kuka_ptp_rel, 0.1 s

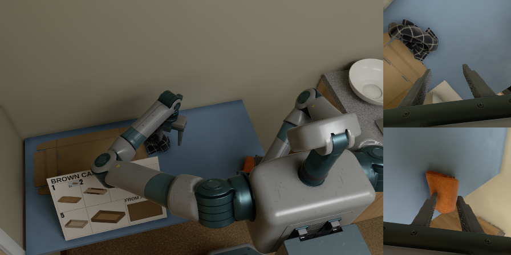R joints 67 8 -136 119 -155 101 66, 431 -101 56, 60 -24 -77, 72 -28 64, 46. L joints 53 44 -63 104 65 -96 23, 572 263 177, 0 0 -100, -50 -87 0, 74. Torso joints 890. Base. Camera -306 437 1550, 55 -17 -82, -24 -97 4

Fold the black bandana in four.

R: PTP_REL {A1 0.27, A2 0.26, A3 0.60, A4 0.93, A5 0.73, A6 -0.29, A7 -0.15}
